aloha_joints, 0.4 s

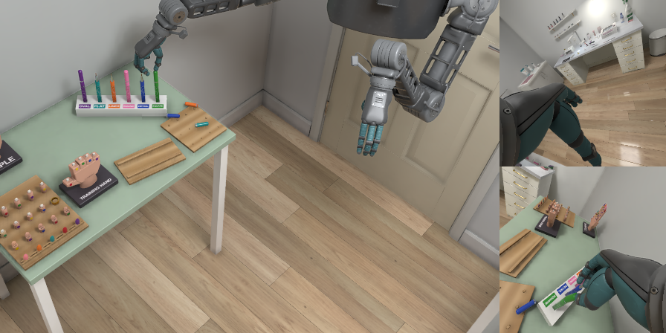R joints -45 19 63 111 42 -66 10, 150 -699 945, -4 6 -100, 61 -79 -7, 18, tips 14 31 124, 24 63 125, 7 64 126, -10 40 66. L joints 25 -9 -37 120 -16 -115 29, 460 -4 1137, 0 0 -100, -100 0 0, 96, tips 15 12 123, 21 -106 124, 4 -106 125, -13 -107 122. Torso joints 466. Base. Camera 1638 -170 2301, -65 -7 -76, -19 98 7
[0.442, -0.161, -0.641, 2.088, -0.275, -2.003, 0.498, 1.00, 0.015, 0.012, 0.123, 0.021, -0.106, 0.124, 0.004, -0.106, 0.125, -0.013, -0.107, 0.122, -0.777, 0.330, 1.107, 1.937, 0.733, -1.145, 0.181, 0.19, 0.014, 0.031, 0.124, 0.024, 0.063, 0.125, 0.007, 0.064, 0.126, -0.010, 0.040, 0.066, 0.466, 0.000, 0.000, 0.000]

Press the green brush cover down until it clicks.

[0.443, -0.158, -0.638, 2.093, -0.273, -2.008, 0.494, 1.00, 0.015, 0.012, 0.123, 0.021, -0.106, 0.124, 0.004, -0.106, 0.125, -0.013, -0.107, 0.122, -0.773, 0.306, 1.081, 1.926, 0.711, -1.121, 0.182, 0.20, 0.015, 0.030, 0.125, 0.024, 0.063, 0.125, 0.007, 0.064, 0.126, -0.010, 0.040, 0.066, 0.465, 0.000, 0.000, 0.000]
